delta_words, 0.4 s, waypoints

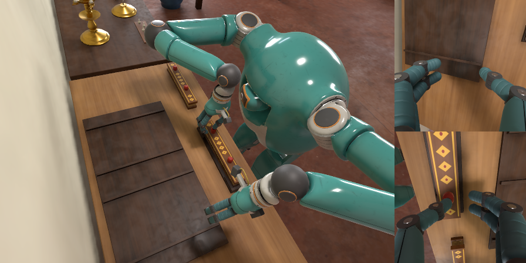R 124 702 551, -8 100 -5, -91 -9 -40, 25, tips 0 -21 145, 12 21 146, -12 21 146. L 135 644 225, -41 91 6, 82 34 46, 58, tips 0 38 145, 12 -37 146, -12 -37 146. Base. Camera 793, 9 80 60, 99 -11 0

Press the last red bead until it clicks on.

R left 1 down 16 tipaway 0 open 1t500499501i500501500m500500500 L right 0 open 1t500500500i500500500m500500500 B500500500
